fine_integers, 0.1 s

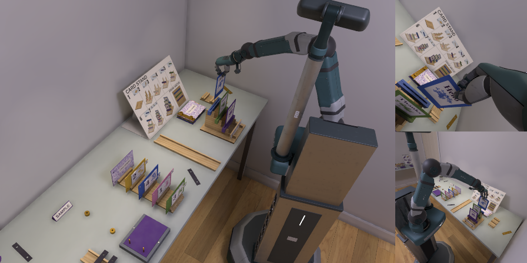R 360 519 319, 24 1 -97, 25 96 7, 0, tips 16 41 124, 22 53 125, 5 54 125. Base. Camera -1082 354 1279, 71 13 -69, 24 -97 7
36005,51949,31932,3856,28731,575,0,1556,4071,12372,2160,5318,12524,455,5387,12479,0,0,0

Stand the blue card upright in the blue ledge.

36320,51903,31873,3875,28699,636,0,1629,5017,12023,2039,4702,12223,384,5133,12307,-2373,-30,276
